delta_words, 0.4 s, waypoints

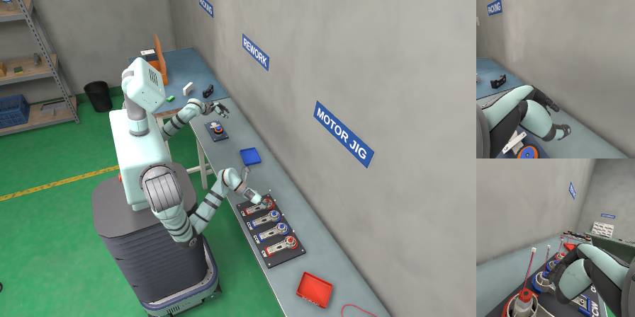R 120 1007 747, 63 77 9, 45 -27 -85, 0, tips 18 37 68, 15 37 103, 5 37 62. L -61 918 1278, 79 61 -9, -11 0 -99, 18, tips 13 -18 105, 12 -61 106, 5 -36 62. Base. Camera 1080, 0 70 71, 100 0 0

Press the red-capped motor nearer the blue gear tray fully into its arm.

R right 1 down 5 away 39 tipaway 0t500500500i499503501m500500500 L right 1 down 1 away 1 tipaway 0 open 1t500500500i500500500m500500500 B500500500
